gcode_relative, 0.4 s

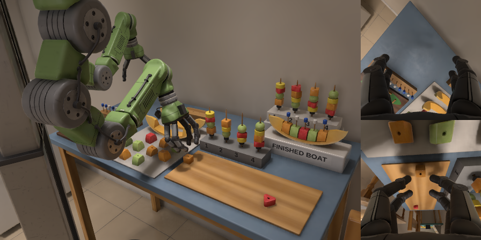R 354 -90 76, 18 -35 -92, 89 46 0, 37, tips 18 -27 146, 18 26 146, -18 26 146, -18 -27 146. L 362 479 175, 15 14 -98, 94 -31 10, 126, tips 18 74 147, 18 -74 147, -18 -74 147, -18 74 147. Base. Camera 37 -910 583, 31 85 -43, 92 -38 -8

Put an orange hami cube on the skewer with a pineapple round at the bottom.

T1 G91 G1 X4.1 Y-10.0 Z-10.4 A0.0 B0.0 C0.0 S36.8
